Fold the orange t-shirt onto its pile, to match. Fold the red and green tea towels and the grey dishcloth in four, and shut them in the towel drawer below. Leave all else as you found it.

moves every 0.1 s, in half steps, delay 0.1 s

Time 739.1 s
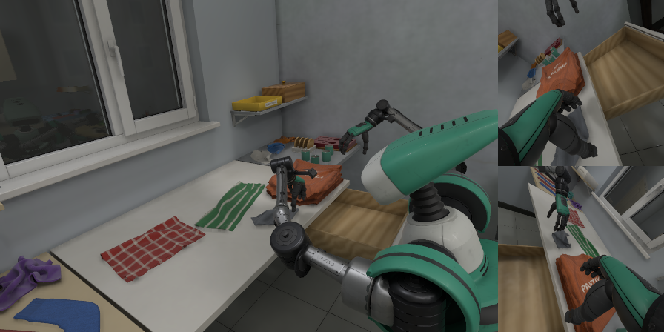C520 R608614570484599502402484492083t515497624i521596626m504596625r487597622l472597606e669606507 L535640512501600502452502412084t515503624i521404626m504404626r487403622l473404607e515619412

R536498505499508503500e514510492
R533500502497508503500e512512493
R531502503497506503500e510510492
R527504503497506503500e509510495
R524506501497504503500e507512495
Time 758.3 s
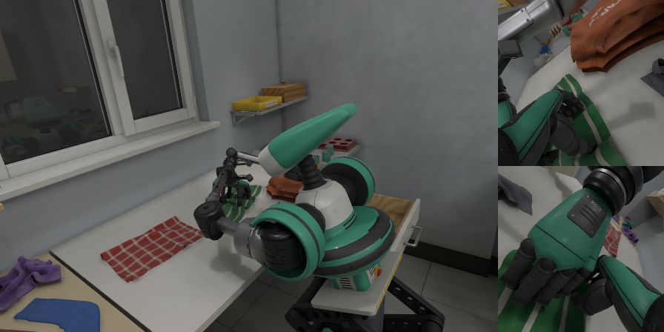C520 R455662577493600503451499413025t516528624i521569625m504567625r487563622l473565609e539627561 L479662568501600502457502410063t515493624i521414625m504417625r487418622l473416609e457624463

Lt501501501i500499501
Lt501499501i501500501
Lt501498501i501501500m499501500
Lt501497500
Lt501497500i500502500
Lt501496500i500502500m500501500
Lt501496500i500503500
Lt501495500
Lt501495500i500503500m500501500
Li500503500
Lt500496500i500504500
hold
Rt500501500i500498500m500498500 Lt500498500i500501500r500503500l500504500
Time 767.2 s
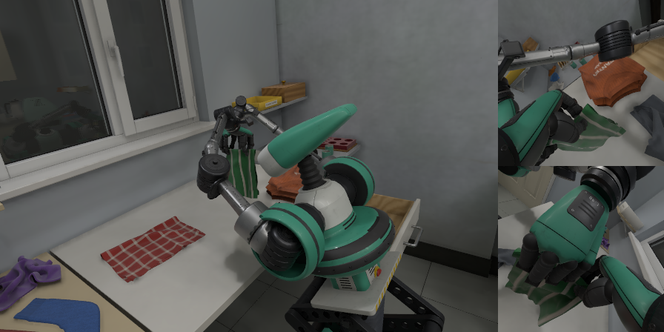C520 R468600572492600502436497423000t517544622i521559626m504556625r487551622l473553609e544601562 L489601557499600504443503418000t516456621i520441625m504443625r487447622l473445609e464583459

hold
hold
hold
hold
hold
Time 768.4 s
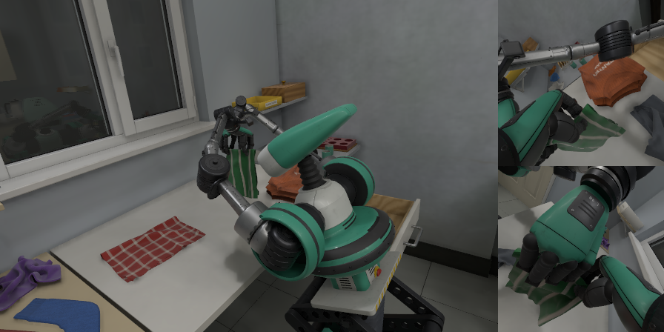C520 R468600572492600502436497423000t517544622i521559626m504556625r487551622l473553609e544601562 L489601557499600504443503418000t516456621i520441625m504443625r487447622l473445609e464583459

B486500500
B475500500
B466499500
B457499499
B450499499
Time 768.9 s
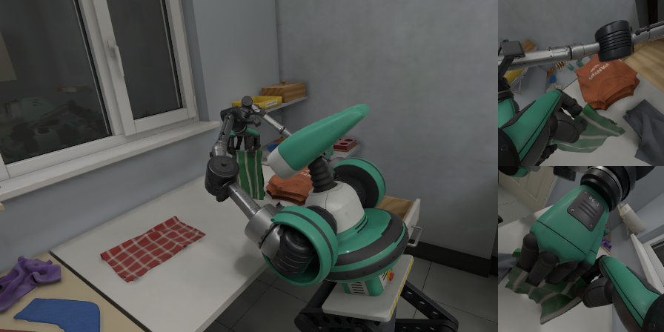C520 R478600563492600502436497423000t517544622i521559626m504556625r487551622l473553609e556601554 L500601549499600504443503418000t516456621i520441625m504443625r487447622l473445609e475583451

R502500499 B443499499
B437499500
B432499500
B429499500
B427499499
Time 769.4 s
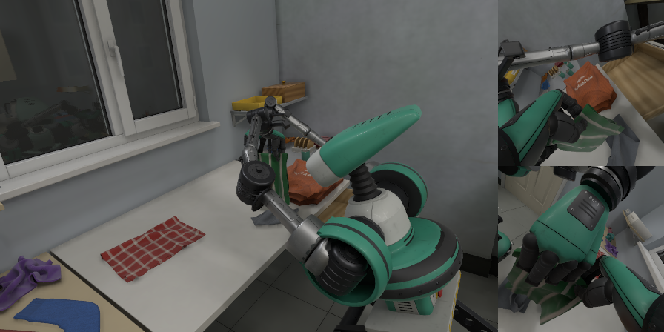C520 R505600543492600502436497423000t517543622i521559626m504556625r487551622l473553609e582601534 L526601529499600504443503418000t516456621i520441625m504443625r487447622l473445609e501583431

B427499499
B428499499
B431499500
B435499500
B440499500
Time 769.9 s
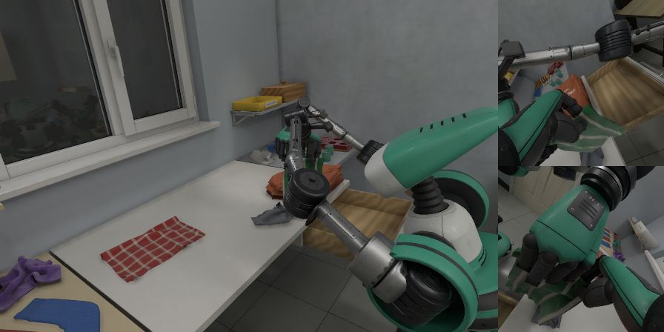C520 R534600521492600502436497423000t517543622i521559626m504556625r487551622l473553609e611602512 L555600507499600504443503418000t516456621i520441625m504443625r487447622l473445609e530583410

B446499499
L498500501 B454499499
B463499500
B472500500
B482500500
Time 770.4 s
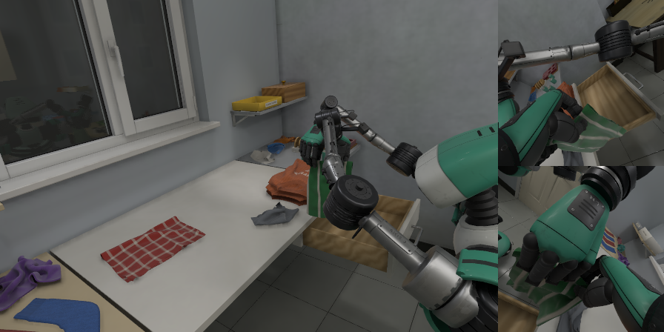C520 R552600508492600502436497423000t517544622i521559626m504556625r487551622l473553609e628602499 L573600493499600504443503418000t516456621i520441625m504443625r487447622l473445609e547583396

B491499499
B498494497
B501483491
B502470485
B502458479
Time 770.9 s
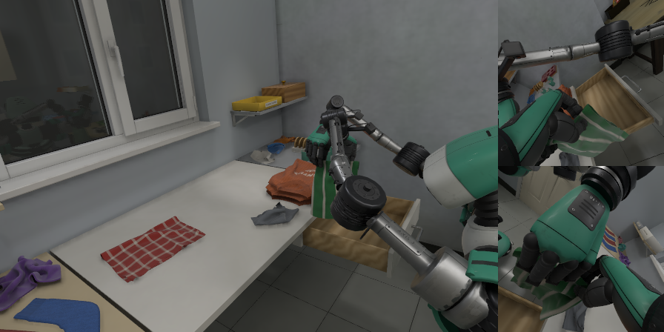C520 R559600513493600503434497425000t517543622i521559626m504556625r487551622l473553609e637602503 L580600498500600504441503419000t516456621i520441625m504443625r487447622l473445609e553583402

B502448474
B502441470
B503438468
B503437467
B502439469
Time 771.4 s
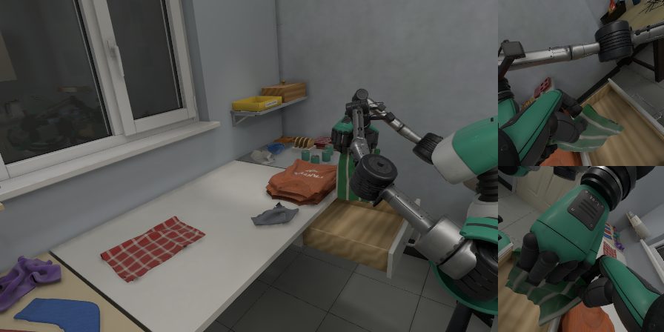C520 R594601547492600503427497432000t517543622i521559626m504556625r487551622l473553609e669601527 L613601529500600504433503426000t517456621i520441625m504443625r487447622l473445609e575583436

B501445472
B502454476
B502464481
R493498494502500499500 B501477488
hold
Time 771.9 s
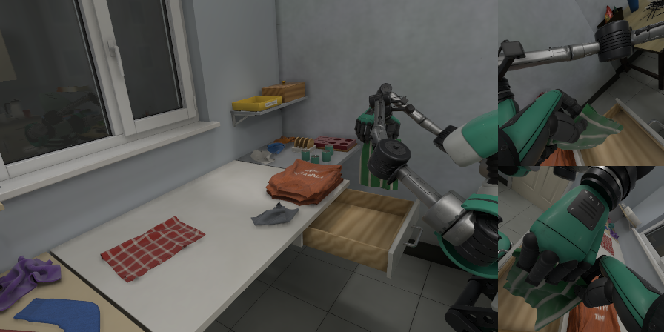C520 R621601568492600504422496438000t517543622i521559626m504556625r487551622l473553609e694602542 L639601549500600504427502431000t517456621i520441625m504443625r487447622l473445609e594583458

hold
hold
hold
hold
hold
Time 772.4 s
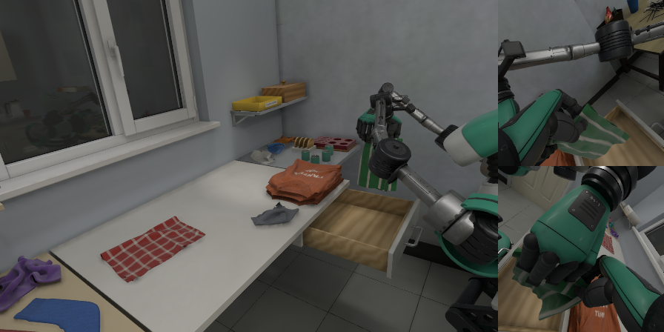C520 R621601568493600504421497438000t517543622i521559626m504556625r487551622l473553609e695602542 L639601549500600504427503432000t517456621i520441625m504443625r487447622l473445609e594583459

hold
hold
hold
hold
hold
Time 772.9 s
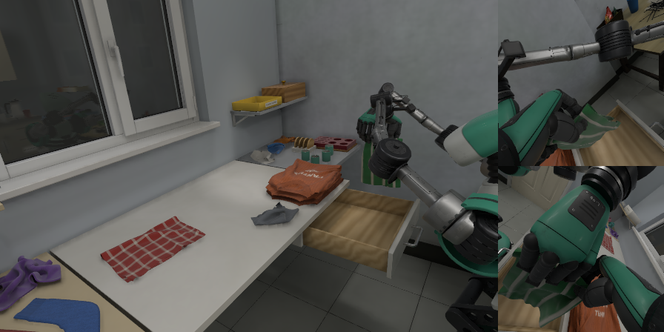C520 R621600567493600504421497438000t517543622i521559626m504556625r487551622l473553609e695602542 L639601549500600504427503432000t517456621i520441625m504443625r487447622l473445609e594583459

hold
hold
hold
hold
hold
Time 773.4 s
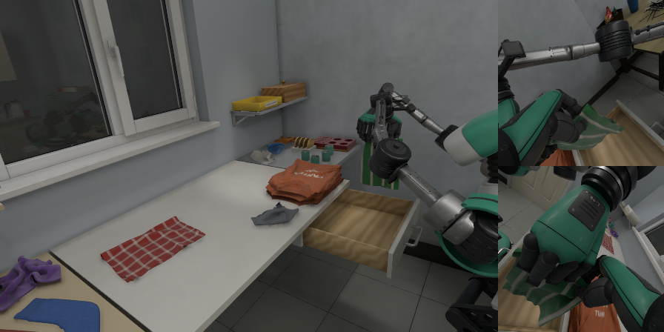C520 R621600567493600504421497438000t517543622i521559626m504556625r487551622l473553609e695602542 L639601549500600504427503432000t517456621i520441625m504443625r487447622l473445609e594583459

hold
hold
hold
hold
hold
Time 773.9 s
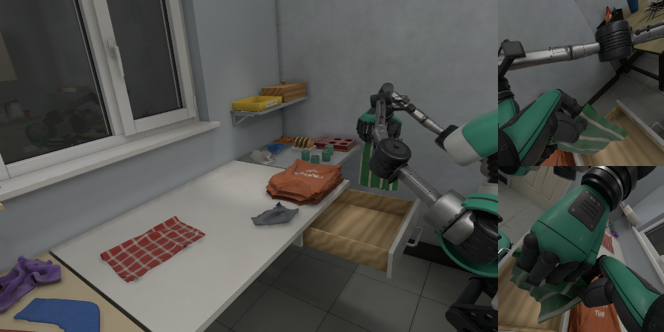C520 R621600567493600504421497438000t517543622i521559626m504556625r487551622l473553609e695602542 L639601549500600504427503432000t517456621i520441625m504443625r487447622l473445609e594583459

hold
hold
hold
hold
hold
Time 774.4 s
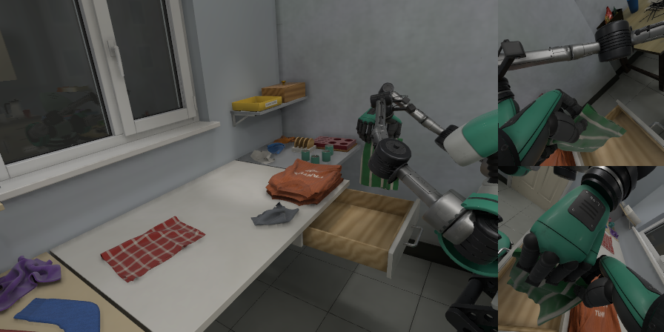C520 R621600567493600504421497438000t517543622i521559626m504556625r487551622l473553609e695602542 L639601549500600504427503432000t517456621i520441625m504443625r487447622l473445609e594583459

hold
hold
hold
hold
hold
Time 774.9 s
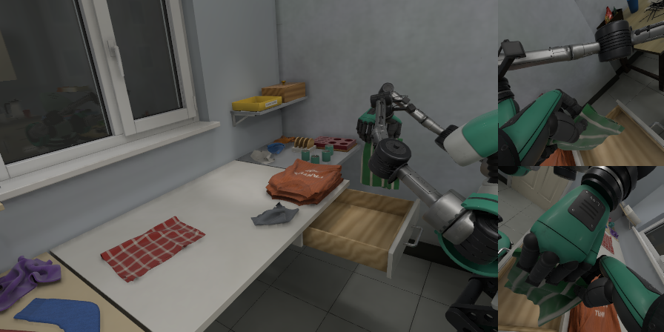C520 R621600567493600504421497438000t517543622i521559626m504556625r487551622l473553609e695602542 L639601549500600504427503432000t517456621i520441625m504443625r487447622l473445609e594583459

hold
hold
hold
hold
hold
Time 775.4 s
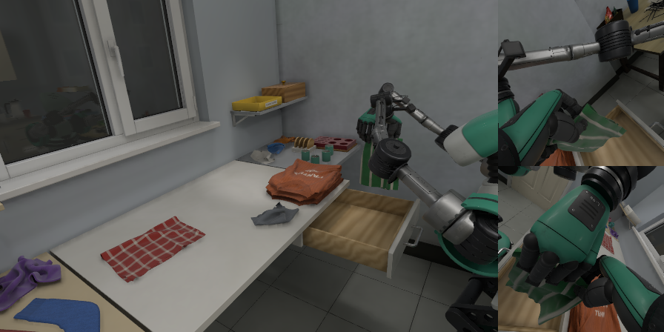C520 R621600567493600504421497438000t517543622i521559626m504556625r487551622l473553609e695602542 L639601549500600504427503432000t517456621i520441625m504443625r487447622l473445609e594583459

hold
hold
R501504502500496500500 L501504504500498500500
R500512504499492498500 L503512507498494501500
R499522509500488496500 L505522513498492501500
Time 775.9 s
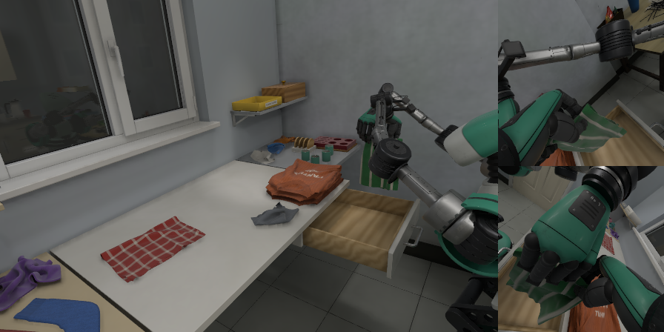C520 R621602568493600504423497436000t517543622i521559626m504556625r487551622l473553609e694602542 L639602549500600504428502430000t517456621i520441625m504443625r487447622l473445609e594584459

R498530511500486496500 L506530517498490501500
R499536513500484496500 L509536522496488501500
R502542516500484496500 L509540524496488501500
R503544518501486497500 L512542525498492501500
R505544519499490498500 L512544525500496500500
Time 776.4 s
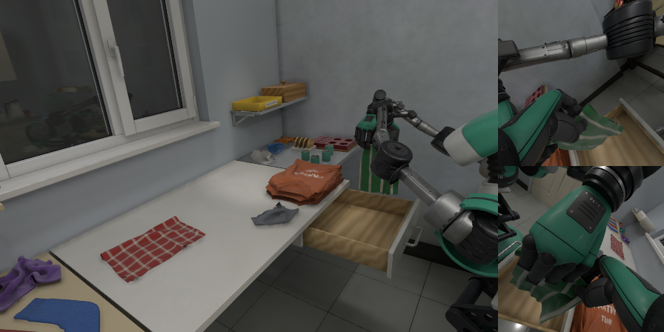C520 R621611572496600504432500427000t517543622i521559626m504556625r487551622l473553609e689603541 L641611555499600501435500424000t517456621i520441625m504443625r487447622l473445609e597587462

R509542522499494498500 L513544527500496500500
R512542525499496498500 L515544527
R513542527500496500500 L515542528500498500500e525518514
R515542527500496500500 L516542530
R515542527 L517542528500498500500
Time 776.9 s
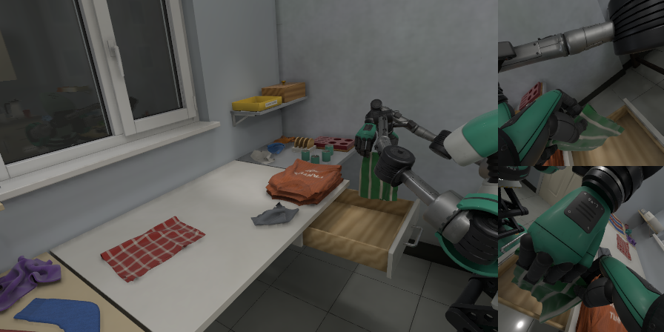C520 R624623578496600503436500423000t517544622i521559626m504556625r487551622l473553609e689606541 L644623563499600500437500423000t517456621i520441625m504443625r487447622l473445609e603592467

R515544527499498498500 L516544526
R515544527499496498500 L515542527502498499500
R513542523 L513544523
R512544521 L512544519
R511544517 L510544515500500500500
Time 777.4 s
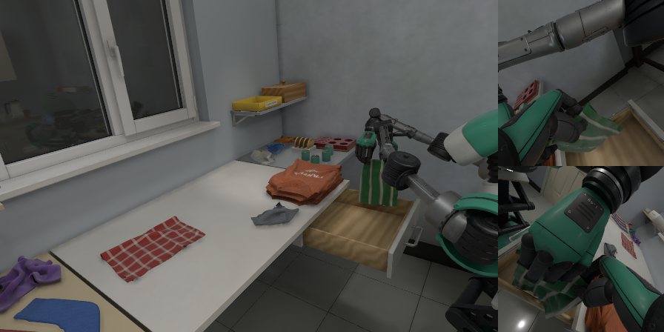C520 R627635585497600502437500422000t517544622i521559626m504556625r487551622l473553609e687609541 L648634569500600500438500422000t517456621i520441625m504443625r487447622l473445609e610600472

R508546510502498499500 L506546510
R504546505 L502546506
R497546497505500496500 L497546497506500498500e461512494
R491542487510500492500 L491546488510500492500
R482538475515500488500e531532509 L480540476511500489500
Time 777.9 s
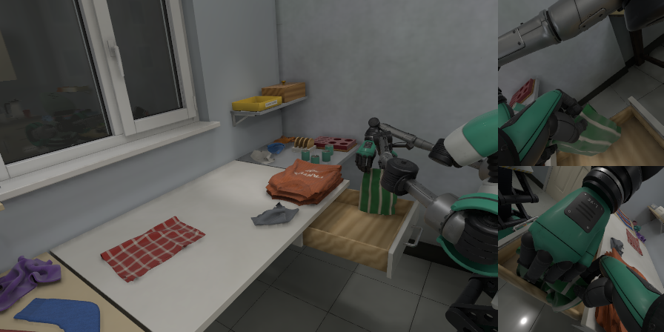C520 R628647586500600506438505422000t517544622i521559626m504556625r487551622l473553609e691617543 L648647570502600503438504422000t517456621i520441625m504443625r487447622l473445609e605605471

R474532465517500487500 L474532465513500489500e403526465
R472530461515500488500 L470528460513500489500
R472528461513500491500 L470528462513500489500
R474530465512500491500 L474532465510500492500
R474534467510500492500 L477536468508500493500
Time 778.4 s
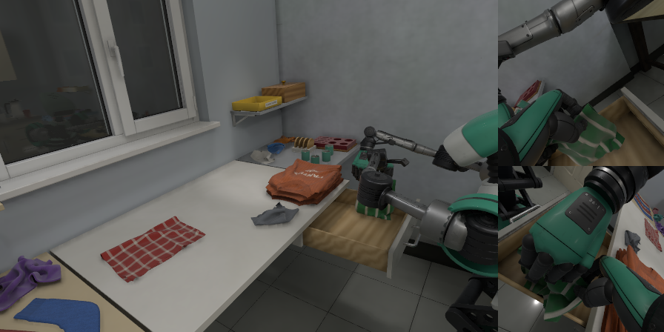C520 R621655577510598519439521424000t517543623i521559626m504556625r487551622l473553609e694622544 L641655561511598514439518423000t517456621i520441625m504443625r487447622l473445609e583611461

R475536469508500493500 L478536470506500493500
R475538469507500495500 L477538468506500493500
R478536470507500495500 L478536470506500493500
R478536472507500495500 L478538470505500496500e469518469
R478536472507500495500 L478538472505502496500e471516470
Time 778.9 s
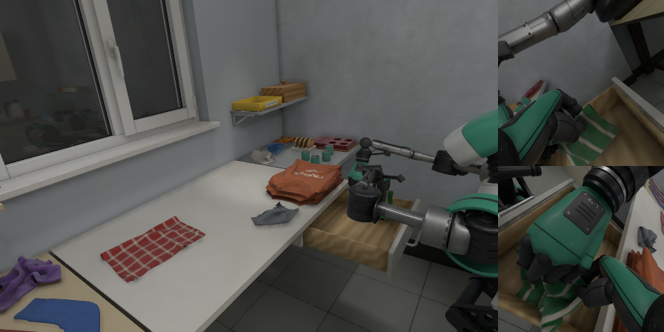C520 R615664570516595525440530425000t517543623i521559625m504556625r487551622l473553609e693627543 L636664554516597520440526424000t517456621i520441625m504443625r487447622l473445609e573616453

R478538472505498496500 L478540470505502496500e473520470
R478540470505500496500 L478540470503500497500e473526470
R476536471507500495500 L478536470503500497500e474524467
R478536470507500495500 L478538470505500496500
R478534470505500496500 L476534471505500496500
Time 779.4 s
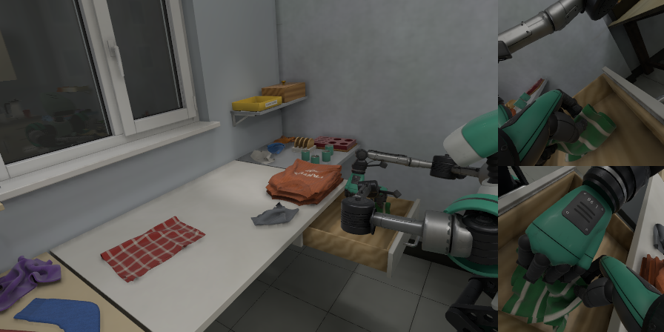C520 R610674563520593531442536427000t517543623i521559625m504556625r487551622l473553609e689631541 L630674547519595524441531426000t517456621i520441625m504443625r487447622l473445609e567622445

R477536468505500496500 L477536468505500496500
R475534469505500496500 L477536468505500496500
R475534469506500498500e481506490 L477536468503500497500
R478536470506500498500 L478536470503500497500
R478536470505500496500 L478536470503500497500
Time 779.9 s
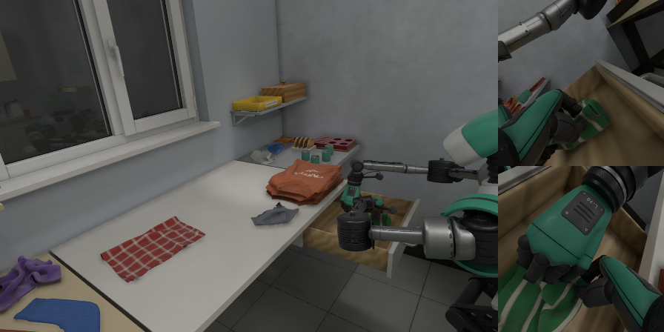C520 R603683555523591535443541429000t517543623i521559625m504556625r487551622l473553609e684634538 L624683539522593528442536427000t517456621i520441625m504443625r487447622l473445609e562629435

R478538472505500496500 L480538469505500496500
R480534476505500496500 L480534476505500496500
R483530479506500498500 L483532479503502497500
R487522483504500499500 L489522483
R491514488 L493516488502500499500
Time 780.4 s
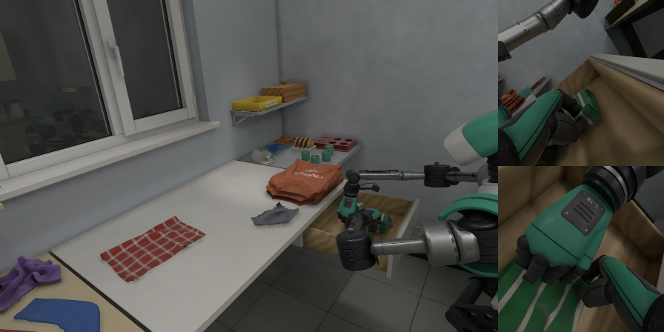C520 R599692549526589538445546431000t517543623i521559625m504556625r487551622l473553609e679637535 L619692533525592531443540428000t517456621i520441625m504443625r487447622l473445609e561638427

R496506495502500499500 L498508494
R499504498
hold
hold
hold
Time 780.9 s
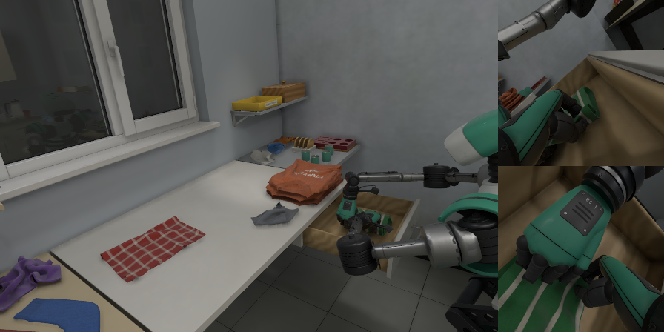C520 R598693549526588539445547431000t517543623i521559625m504556625r487551622l473553609e678637535 L619693532525591532443541428000t517456621i520441625m504443625r487447622l473445609e561639426

hold
hold
R501492502498500501500 L501490502
R503482503496500501500 L501478504498500501500e495476508
R505464507495500504500 L504464505496500501500
R510452509495500504500 L509452507497500503500
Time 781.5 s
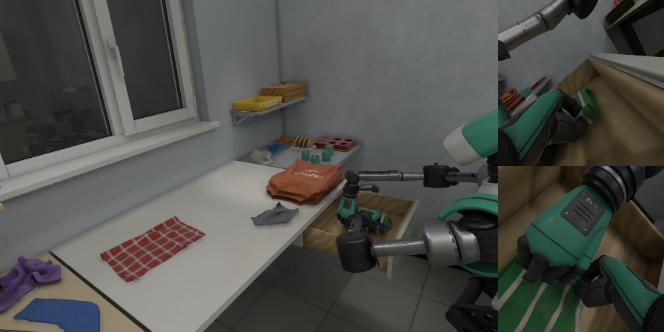C520 R599689549525589537444545430000t517543623i521559625m504556625r487551622l473553609e679636536 L619689533525592531443539428000t517456621i520441625m504443625r487447622l473445609e560635427

R511440511495500504500 L511440511495500504500
R511436511493500505500 L513434512495500504500
R512432515494500507500 L514432514495500504500e502450521
R517434515491500505500 L515434516e503452520
R517432515493500505500 L515432516497500503500
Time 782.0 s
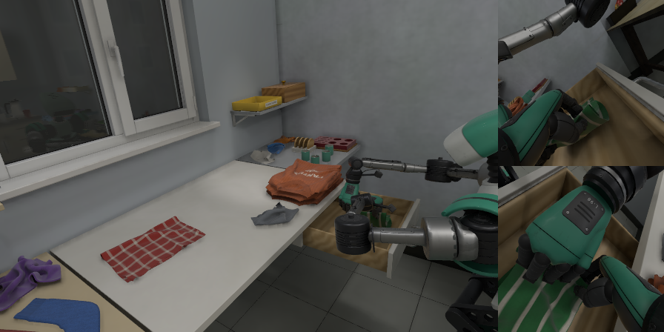C520 R602673552520592532442538428000t517543623i521559625m504556625r487551622l473553609e684631539 L622673536522594527442535427000t517456621i520441625m504443625r487447622l473445609e560623432

R517434515493500505500 L515434516497500503500
R515434516493500505500e512470510 L515432516497500503500
R518434519493500505500 L517432517496500501500
R520434518493500505500 L520432518496500501500
R520434518493500505500 L522434517e516460524
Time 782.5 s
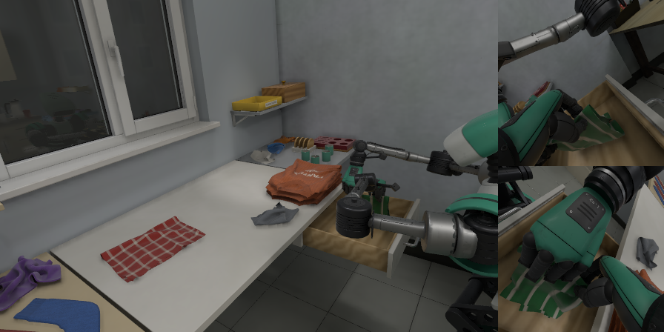C520 R606656556516595527441531425000t517543623i521559625m504556625r487551622l473553609e687624541 L626656540520595524441531426000t517456621i520441625m504443625r487447622l473445609e562614437

R521434520493500505500 L521434520499498503500
R521436520495500504500 L521436520497500503500
R523440521495500504500 L523438521497500503500
R526442522495502504500 L526440522
R527440526495502504500 L527442526497500503500
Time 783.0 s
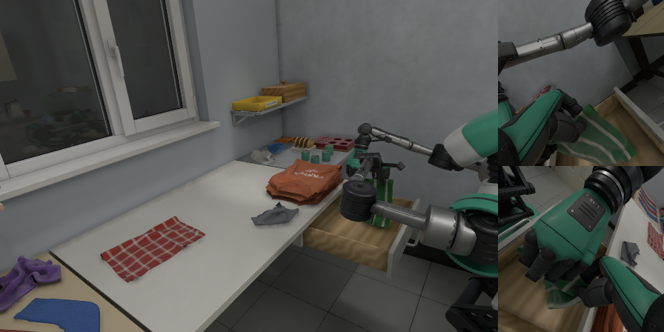C520 R612640561512597522440524424000t517543623i521559625m504556625r487551622l473553609e689618542 L632640545517596522440528425000t517456621i520441625m504443625r487447622l473445609e567605444

R528440528495502504500 L528440528
R531440531494504502500 L530440529495502504500e543464539
R534440532494506502500 L534438532495502504500
R536442533497506503500 L537442535495504504500
R538450537497506503500 L540450536497504503500
